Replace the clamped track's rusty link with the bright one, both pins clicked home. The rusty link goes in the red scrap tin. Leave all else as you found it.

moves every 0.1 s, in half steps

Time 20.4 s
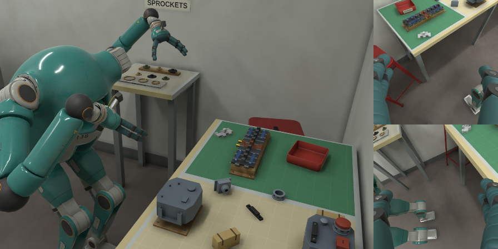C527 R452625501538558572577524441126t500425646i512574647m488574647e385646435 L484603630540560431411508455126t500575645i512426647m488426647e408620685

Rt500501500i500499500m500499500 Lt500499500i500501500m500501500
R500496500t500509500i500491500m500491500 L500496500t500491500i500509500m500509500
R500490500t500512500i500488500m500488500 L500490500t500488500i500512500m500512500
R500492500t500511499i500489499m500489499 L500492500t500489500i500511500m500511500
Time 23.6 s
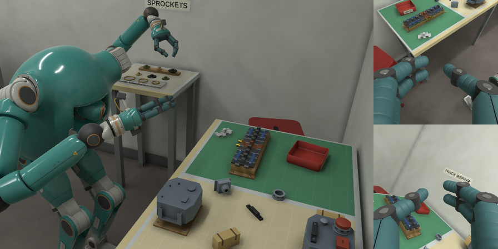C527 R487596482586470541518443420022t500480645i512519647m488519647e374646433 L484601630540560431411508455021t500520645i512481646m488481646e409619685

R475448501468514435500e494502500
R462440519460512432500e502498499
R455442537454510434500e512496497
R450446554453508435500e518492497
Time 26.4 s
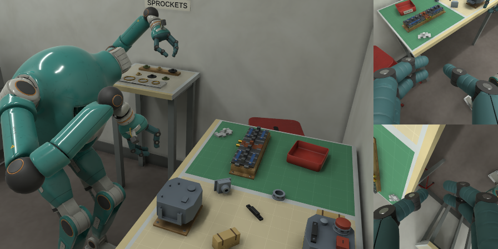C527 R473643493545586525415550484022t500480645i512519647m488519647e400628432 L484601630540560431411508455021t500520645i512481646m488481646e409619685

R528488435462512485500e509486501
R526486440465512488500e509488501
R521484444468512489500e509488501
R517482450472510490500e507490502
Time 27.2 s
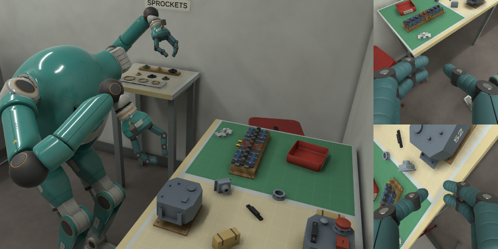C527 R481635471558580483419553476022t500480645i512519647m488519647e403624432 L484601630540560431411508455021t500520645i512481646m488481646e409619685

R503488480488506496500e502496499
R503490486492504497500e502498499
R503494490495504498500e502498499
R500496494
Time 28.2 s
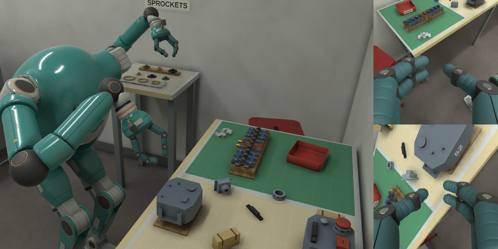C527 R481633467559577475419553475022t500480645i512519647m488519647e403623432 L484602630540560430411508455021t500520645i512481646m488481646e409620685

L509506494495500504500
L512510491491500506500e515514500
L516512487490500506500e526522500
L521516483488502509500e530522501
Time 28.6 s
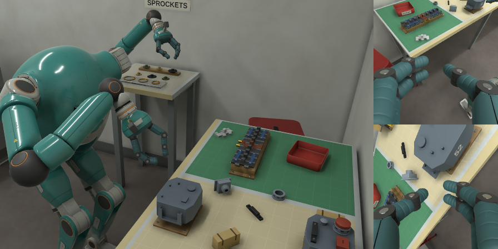C527 R481633467559577476419553475022t500480645i512519647m488519647e403623432 L487604628538557427411502455021t500520645i512481646m488481646e412622685

L522518480487502511500e532524500
L525520477484502513500e538528498
L529522469484502513500e540530497
L531522464483502516500e545532495
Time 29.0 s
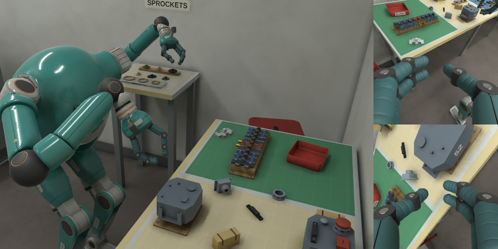C527 R481633467559577476419553475022t500480645i512519647m488519647e403623432 L491607624532552421410490457021t500520645i512481646m488481646e420628685

L531522458481504518500e553530492
L530524451482504520500e554532489
L532524446485506521500e559534487
L531524438485508521500e564534483
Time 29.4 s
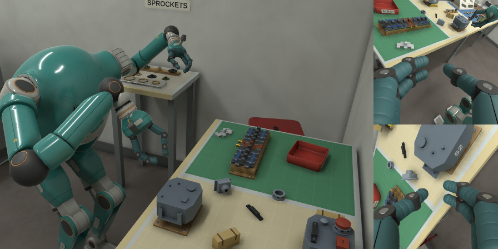C527 R481633467559577475419553475022t500480645i512519647m488519647e403623432 L499613611521544413412469464021t500520645i512481646m488481646e433636683

L531522432485506523500e565530480
L526520425486508525500e568526477
L522520420489510526500e571522474
L520518415493510526500e576522470
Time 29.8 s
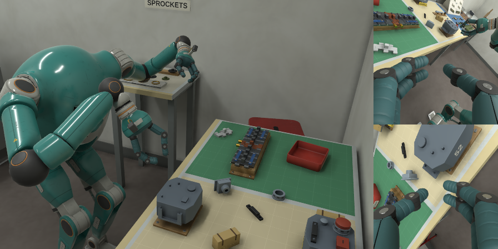C527 R481633467559577475419553475022t500480645i512519647m488519647e403623432 L504618595507538408418450473021t500520645i512481646m488481646e448642678

L516516410495510526500e575514468
L511516408497510525500e573508467
L504516408500508526500e573506460
L502516407504508526500e574504458
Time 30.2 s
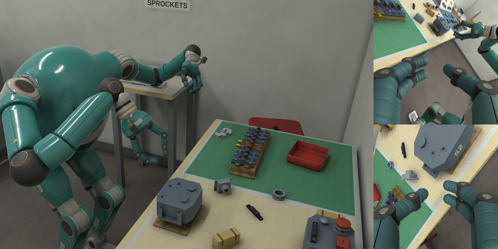C527 R481633467559577475419553475022t500480645i512519647m488519647e403623432 L506622574492536407428433480021t500520645i512481646m488481646e465644670

L498518408508508525500e572498454
L495520412510504524500e567498452
L494524414514500525500e564498449
L492526415517498526500e561498443
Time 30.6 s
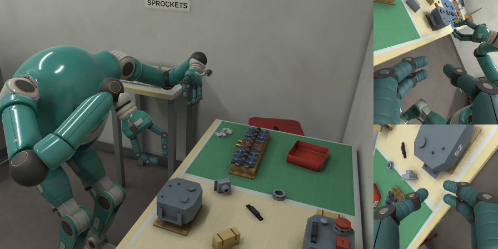C527 R481633467559577475419553475022t500480645i512519647m488519647e403623432 L505627554482541411441423477021t500520645i512481646m488481646e481644659

L494526419520496522500e560498440
L493526423521494520500e555498437
L491524424521490520500e552494436
L488522425522488517500e550490435
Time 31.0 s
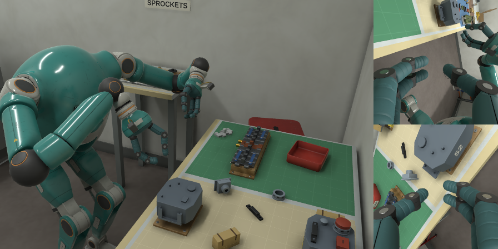C527 R481633467559577475419553475022t500480645i512519647m488519647e403623432 L503633537478551417456419462021t500520645i512481646m488481646e493643645

L489518429522488513500e547486434
L490514433521486509500e542480434
L489514435520484507500e541474434
L489510440519482505500e538470438
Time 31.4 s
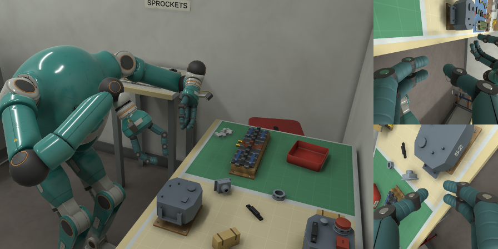C527 R481633467559577475419553475022t500480645i512519647m488519647e403623432 L501637522483563424467424445021t500520645i512481646m488481646e503638630

L491506445518482502500e534466439
L495502448516482498500e529462443
L495502450514480497500e526460447
L497500454511478496500e523458450
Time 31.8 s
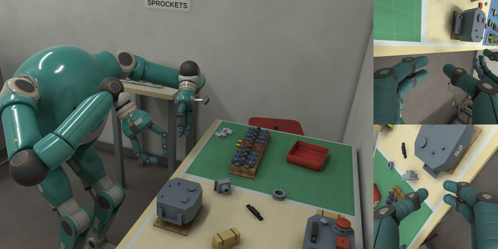C527 R481633467559577475419553475022t500480645i512519647m488519647e403622432 L500638510494572431475432431021t500520645i512481646m488481646e510630617

L499496460509480494500e519460456
L501492465506480493500e515458457
L503492469505480491500e513458463
L504492473503482492500e510458466
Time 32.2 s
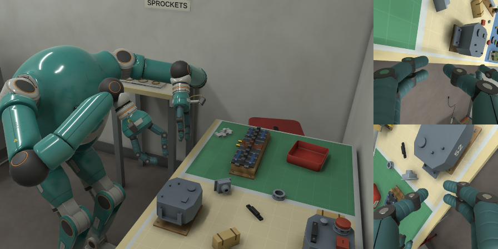C527 R481633467559577475419553475022t500480645i512519647m488519647e403623432 L501637502509575435483437425021t500520645i512481646m488481646e514621607

L505490474502482493500e508460471
L506488478501482491500e506464472
L507488480499484492500e504466473
L506490483499488492500e503470481
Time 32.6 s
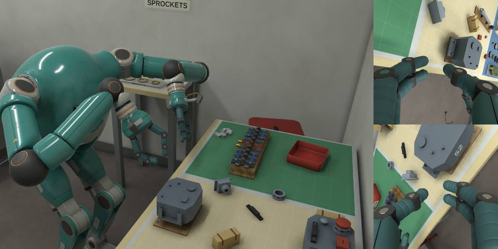C527 R481633467559577476419553475022t500480645i512519647m488519647e403623432 L502635497522575437489438422021t500520645i512481646m488481646e515612600

L507488486497488493500e501472480
L506488489498490494500e501476487
L505492491499492496500e501482491
L503492492499494496500e500486489
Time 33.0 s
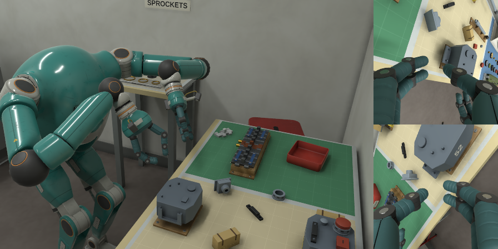C527 R481633467559577476419553475022t500480645i512519647m488519647e403622432 L504632495529573438492437423021t500520645i512481646m488481646e515607597

L502496495499496496500e500490494
Le500492500
hold
hold
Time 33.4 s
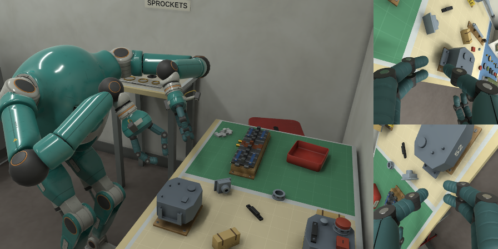C527 R481633467559577476419553475022t500480645i512519647m488519647e403622432 L505631494532571438493436423021t500520645i512481646m488481646e515605596

hold
B501501503
B505506514
L502500499500498500500 B511514531
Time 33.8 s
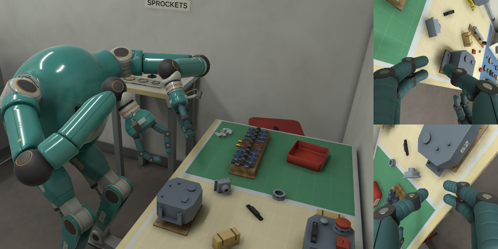C527 R484633469559577477420554474022t500480645i512519647m488519647e406622433 L506631496534571438494436423021t500520645i512481646m488481646e516605599

L505502502 B516522547
R506502504498500501500 B519528558
B520530562
B519528559
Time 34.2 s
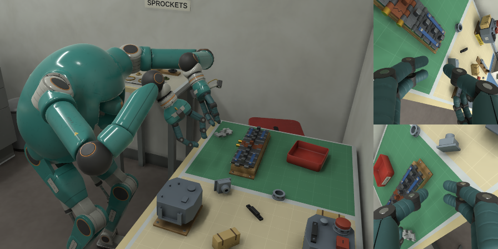C527 R512633493562577486425553460022t500480645i512519647m488519647e441622444 L530631523544571445507436423021t500520645i512481646m488481646e521605626

B516523550
B512516536
B506508519
hold
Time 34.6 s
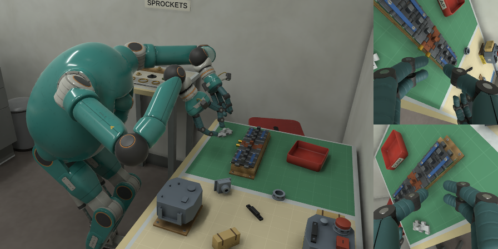C527 R528633512563577493430553452022t500480645i512519647m488519647e463622456 L543632545549571450516436425021t500520645i512481646m488481646e522605645

hold
hold
hold
hold
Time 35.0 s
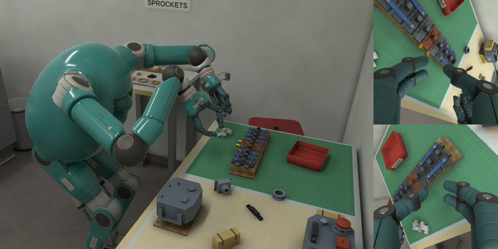C527 R527633512563577493430553452022t500480645i512519647m488519647e463622455 L542631544550571450516436425021t500520645i512481646m488481646e522605645

hold
L500500500
L502506499t500498500i500501500m500501500
L506514498t500493498i500505499m500505499
L509526496t500498500i500502500m500502500
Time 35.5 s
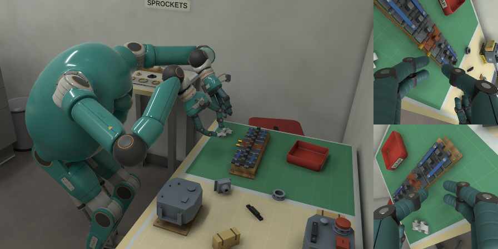C527 R527633512563577493430553452022t500480645i512519647m488519647e463622455 L543633544550571451516436425015t500516644i512483646m488483646e522606645

L515536494t500493497i500506498m500506498
L518544491t500503501i500499500m500499500
L520550490i500498501m500498501
L520552490
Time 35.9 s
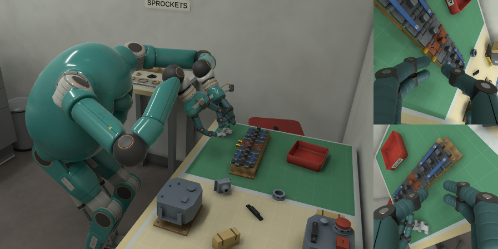C527 R527633512563577493430553452022t500480645i512519647m488519647e463622455 L546642542550571451516437424015t500517645i512484646m488484646e522612644

L520552492
L519550493
L518548491
L518540491
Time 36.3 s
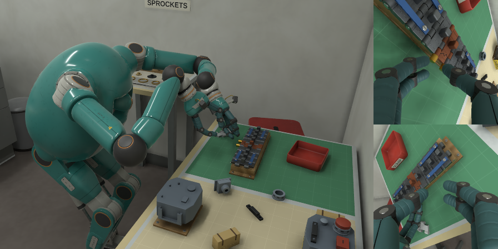C527 R527633512563577493430553452022t500480645i512519647m488519647e463622455 L551655540549571451516437424018t500518645i512483647m488483647e521619643

L516532491e500510494
L510522492
L506512493
L505508496
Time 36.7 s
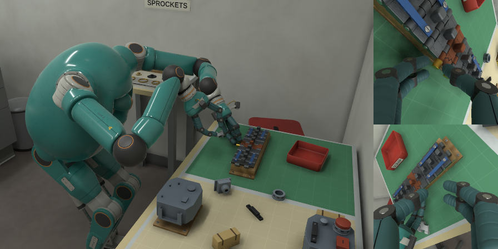C527 R527633512563577493430553452022t500480645i512519647m488519647e463622455 L553659539550571451516437424018t500518645i512483647m488483647e521621642

L504504499
L502502499
hold
hold
L498502494t500497500i500504500m500504500
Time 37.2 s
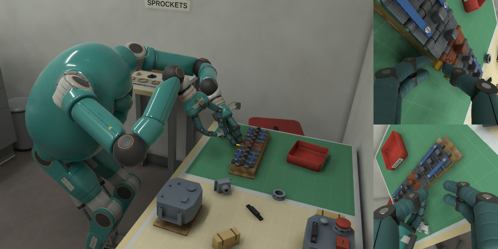C527 R527633512563577493430553452022t500480645i512519647m488519647e463622455 L553659538550571451516437424018t500518645i512483647m488483647e521621641

L496506489t500496500i500505500m500505500
Lt500496500i500505500m500505500
Lt500496500i500505500m500505500
Lt500495500i500501500m500505500
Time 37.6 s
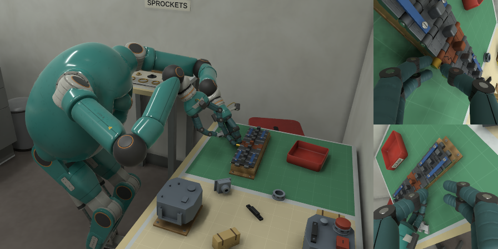C527 R527633512563577493430553452022t500480645i512519647m488519647e463622455 L552660537550571450515436424010t500515646i512487647m488489647e521622640

Lt500495500i500500499m500506500
Lt500494500i500500499m500506500
L501506502501500502500t500493499
L501506502t500493499
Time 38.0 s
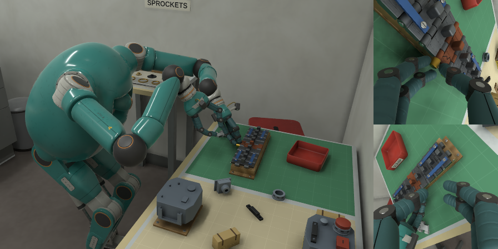C527 R527633512563577493430553452022t500480645i512519647m488519647e463622455 L552659537549571450515436425006t500513647i512485647m488495647e521621640

Lt500492499
Lt500490495i500508497m500506497
Lt500480489i500516493m500514493
Lt500471481i500525488m500521488
Lt500471481i500527487m500519488
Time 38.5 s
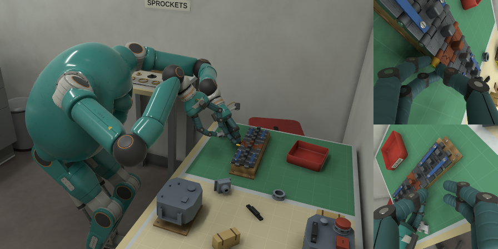C527 R527633512563577493430553452022t500480645i512519647m488519647e463622455 L553659537549571450515436425000t500507644i512486647m488502644e521622640

Lt500473482
L497504503t500474483m500516490
L493504505
L490504506
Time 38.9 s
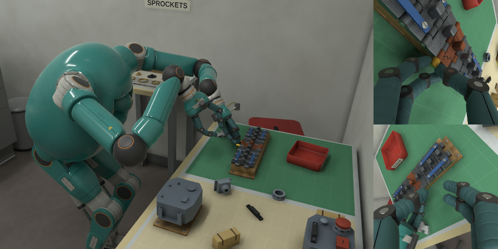C527 R528633512563577493430553452022t500480645i512519647m488519647e463622455 L552660537550571450516436425000t500507644i512487647m488504643e521622640

L486504508
L482504509
L478504511
L477504511
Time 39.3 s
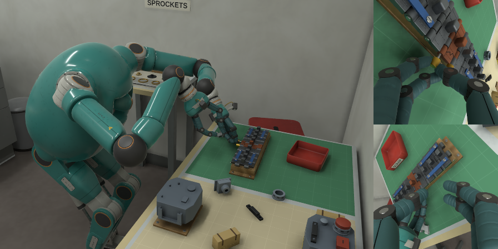C527 R528633512563577493430553452022t500480645i512519647m488519647e463622455 L550660538550571450515436425000t500507644i512487647m488504643e521622641

L476504510
L478504511
L478504511
L478504511
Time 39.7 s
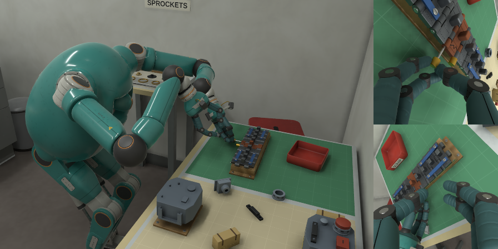C527 R528633512563577493430553452022t500480645i512519647m488519647e463622455 L546660540550571450515436425000t500507644i512487647m488504643e520622643

L478504511
L480504510
L483504507
L487504505
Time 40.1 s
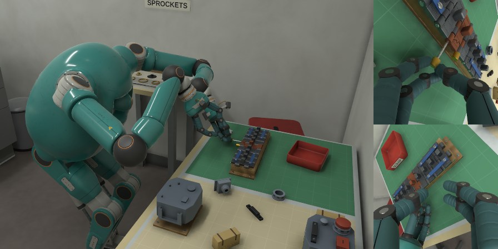C527 R528633512563577493430553452022t500480645i512519647m488519647e463622455 L544660541550571450516436425000t500507644i512486647m488504643e520623644

hold
hold
hold
L493504505t500474484i500526486
L491504506
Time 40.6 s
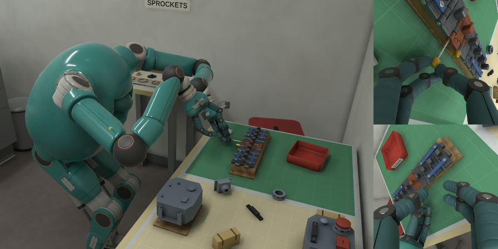C527 R527633512563577493430553452022t500480645i512519647m488519647e463622455 L543660541550571450516436425000t500507644i512487647m488504643e520623644

L486502508
L478502511
L473502513
L470500512t500479488i500523489m500511493
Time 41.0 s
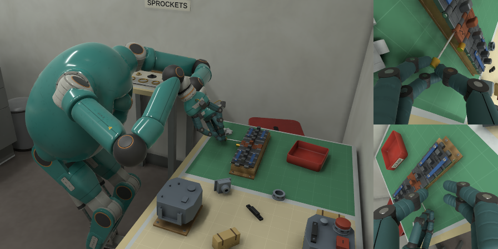C527 R527633512563577493430553452022t500480645i512519647m488519647e463622455 L538660543549571450516436425000t500507644i512486647m488504643e519623645

L472500511t500485492i500519491m500507496
L477500511t500491496i500514494m500503499e498496507
L482500514e499492509
L486496514
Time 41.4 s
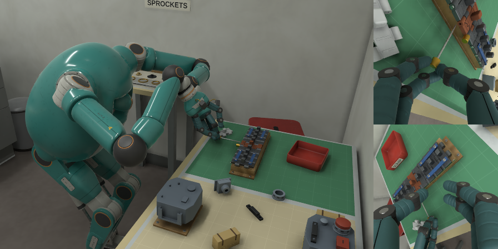C527 R527633512563577493430553452022t500480645i512519647m488519647e463622455 L533660546549571450516436425000t500508645i512486647m488502644e519623647

R504504505e503494501 L494490524
R509508512498500501500e508488503 L503482533
R516518524e516486513 L510476548
R522526534497500503500e524498523 L518470557
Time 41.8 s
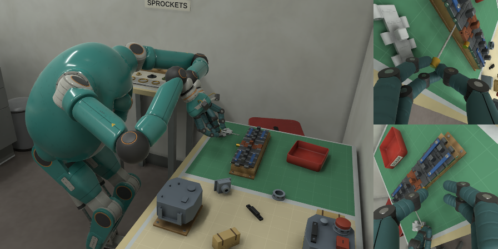C527 R529635514563577493430553452022t500480645i512519647m488519647e465621457 L534656553549571450516436425000t500508645i512486647m488502644e517619655

R527530541495498504500 L522468560
R531536546494498502500 L524468561
R534536547496500501500 L526468561
R532538543497500503500 L526468561
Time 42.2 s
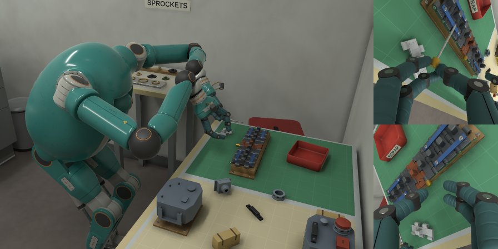C527 R537643525561579490429549450022t500480645i512519647m488519647e472623466 L540648568549572450516436425000t500508645i512486647m488502644e511610670

R529536536494498502500 L526468561
R526530528496498501500 L526468561
R521522520498500501500 L527472562e453448551
R513514510 L526474561
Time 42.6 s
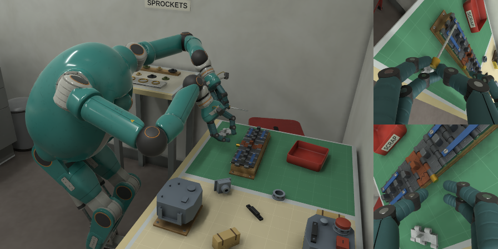C527 R543649531560579488428546448022t500480645i512519647m488519647e476625473 L545642582549572450516436425000t500508645i512486647m488502644e501600682

R504508505 L524476555
L521480548
L516488535
L511492522501500497500
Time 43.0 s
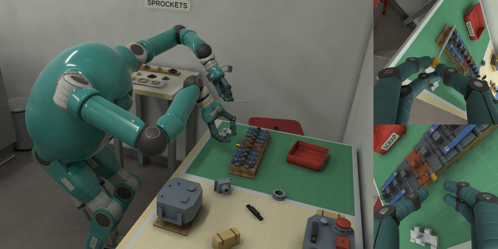C527 R543650531560579489429547448022t500480645i512519647m488519647e477626473 L550638591549572450516436425000t500508645i512486647m488502644e493593689

L506496510
L501500502500500500500
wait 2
L500500500
hold
R502502499t500501500i500498500m500498500
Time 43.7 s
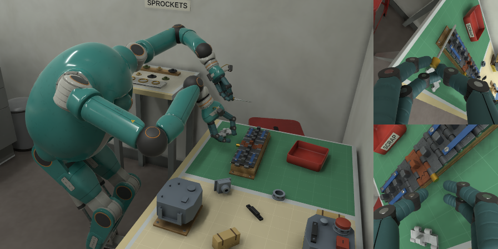C527 R543650531560579489429547448022t500480645i512519647m488519647e476626473 L550638592549571450516436424000t500508645i512486647m488502644e492592689

R506506498t500507498i500494498m500494498
R509512496499500503500t500502499i500498499m500498499
R516518496t500507497i500494498m500494498
R517522495t500498501i500502501m500502501 Li500515493
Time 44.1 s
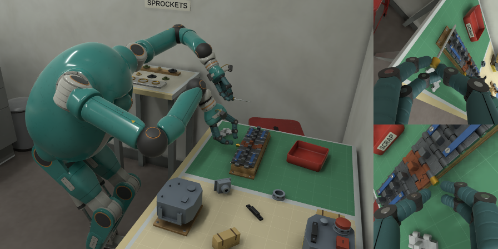C527 R545653530559580488428545448011t500486643i512514645m488514645e477626474 L550638592549571450516436424000t500508645i512486647m488502644e492592689

R516522496t500497502
R512516497
R510512498
R506508500
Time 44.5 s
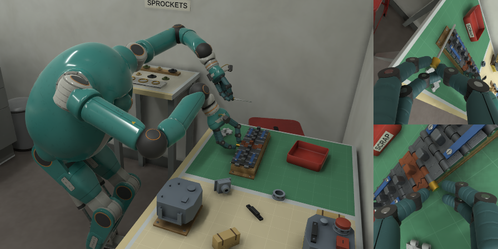C527 R548657529559580488428546448018t500482645i512517646m488517646e476628474 L550638592549571450516436424000t500508645i512487646m488502644e492592689

R504506499
hold
hold
R504506499t500504500i500497500m500497500
R506506500t500505500i500496500m500496500
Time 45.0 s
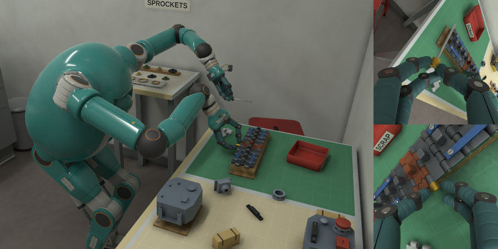C527 R549657530560579489428546448016t500483645i512516646m488516646e476628474 L550638592549571450516436424000t500508645i512487646m488502644e492592689

Ri500496500m500496500
R504508499t500505500i500496500m500496500
Rt500505500i500501500m500496500
Rt500505500i500501500m500496500
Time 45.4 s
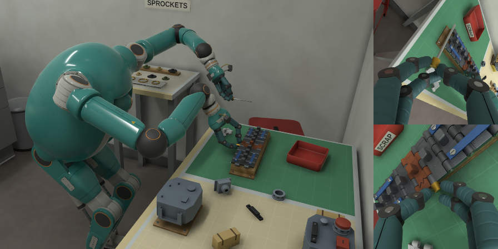C527 R549656530560579489429547448010t500486646i512515647m488511646e476628474 L550638592549571450516436424000t500508645i512487646m488502644e492592689

Rt500506499m500495500
Rt500507499m500495500
Rm500495500
Rt500506500
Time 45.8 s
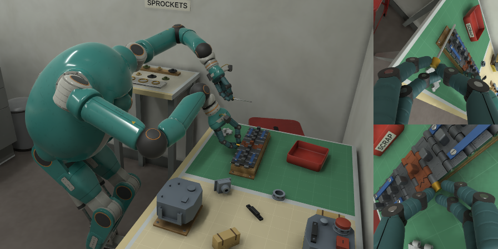C527 R549657530560579489428546448003t500491646i512516647m488506647e476628474 L550638592549571450516436424000t500508645i512487646m488502644e492592689

Rt500503499i500497499m500499499
Rt500513493i500488495m500491495
R500504496t500523485i500479491m500483490
Rt500529480i500475488m500480488
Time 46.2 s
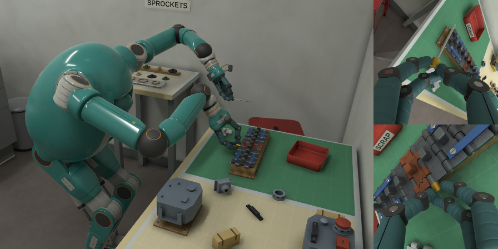C527 R549657530559580489428546448000t500493644i512514646m488499643e476628475 L550638592549571450516436424000t500508645i512487646m488502644e492592689

Rt500527482
R495504498m500485491
R491504499m500486492
R487504501
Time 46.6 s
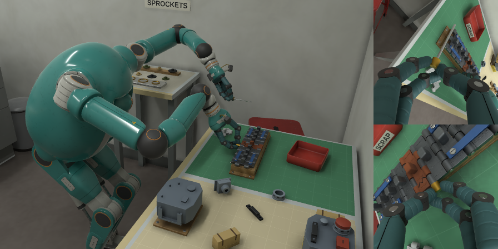C527 R549657530560579488428546448000t500493644i512514646m488497642e476628475 L550638592549571450516436424000t500508645i512487646m488502644e492592689

R482502503
R476502505
R474502506
R475502508
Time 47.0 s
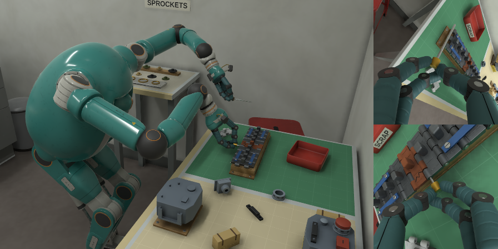C527 R546657531560579488428546448000t500493644i512513646m488496642e476628474 L550638592549571450516436424000t500508645i512487646m488502644e492592689

R473502508
R471502509
R473502508
R473502508
